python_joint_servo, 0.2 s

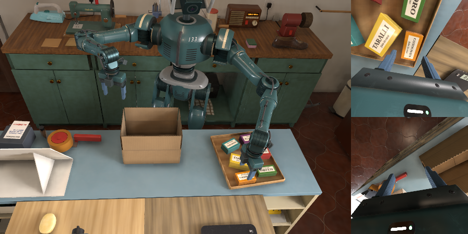R joints 91 48 -77 104 94 -104 56, 450 -216 241, 0 0 -100, 1 100 0, 80. L joints 78 50 -84 56 86 -84 -55, 557 445 81, 0 0 -100, 87 50 -1, 67. Torso joints 451. Base. Camera 1325 285 1056, -70 -16 -69, -28 96 6
right.servo_j([1.596, 0.839, -1.340, 1.807, 1.648, -1.810, 0.985])
right.gripper.move(0.080)
left.servo_j([1.365, 0.879, -1.461, 0.980, 1.493, -1.462, -0.952])
left.gripper.move(0.067)
torso.move(0.451)
base.move(0.000, 0.000, 0.000)

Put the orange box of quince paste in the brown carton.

left.servo_j([1.314, 0.859, -1.457, 0.945, 1.485, -1.409, -0.964])
